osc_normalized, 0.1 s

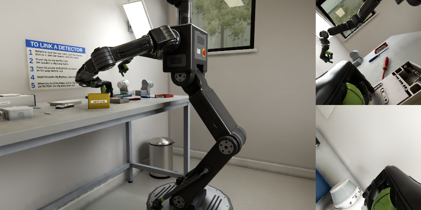R 702 -290 1024, 4 -20 -98, 98 20 0, 0, tips 21 44 81, 17 48 124, 6 43 74, -10 40 66, -22 38 60. L 443 164 888, -6 -52 -85, 9 85 -52, 0, tips 21 -44 80, 17 -49 125, 6 -44 74, -10 -41 66, -22 -39 60. Base. Camera -474 1201 988, 49 -86 -12, -87 -49 -1

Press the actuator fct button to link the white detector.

[0.000, 0.000, 0.000, 0.000, 0.000, 0.000, 1.00, 0.000, 0.000, 0.000, 0.000, 0.000, 0.000, 0.000, 0.000, 0.000, 0.000, 0.000, 0.000, 0.000, 0.000, 0.000, 0.000, 0.000, 0.000, 0.000, 0.000, 0.000, 1.00, 0.000, 0.000, 0.000, 0.000, 0.000, 0.000, 0.000, 0.000, 0.000, 0.000, 0.000, 0.000, 0.000, 0.000, 0.000, 0.000, 0.000, 0.000]
